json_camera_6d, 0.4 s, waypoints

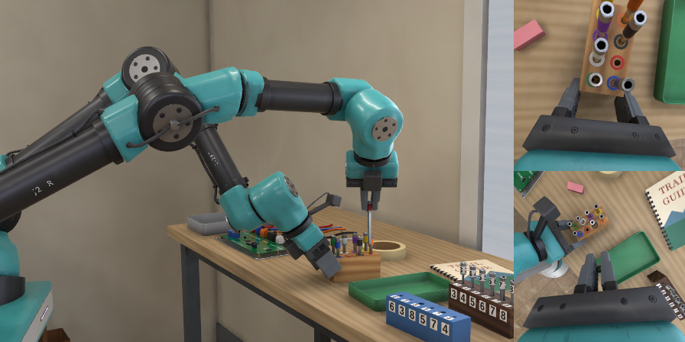R 221 57 1381, 4 81 59, 100 0 -7, 9. L 145 197 1479, 57 77 28, 28 14 -95, 56. Camera 450, -2 -99 -15
{"right": {"position": [0.221, 0.057, 1.381], "rotation": [0.061, -0.592, 0.804, 0.997, 0.000, -0.075], "gripper": 0.009}, "left": {"position": [0.145, 0.197, 1.479], "rotation": [0.774, -0.618, 0.140, 0.280, 0.135, -0.950], "gripper": 0.056}}

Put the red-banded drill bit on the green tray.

{"right": {"position": [0.245, 0.109, 1.330], "rotation": [0.363, -0.416, 0.834, 0.924, 0.046, -0.379], "gripper": 0.000}, "left": {"position": [0.145, 0.197, 1.479], "rotation": [0.773, -0.618, 0.140, 0.280, 0.135, -0.951], "gripper": 0.046}}
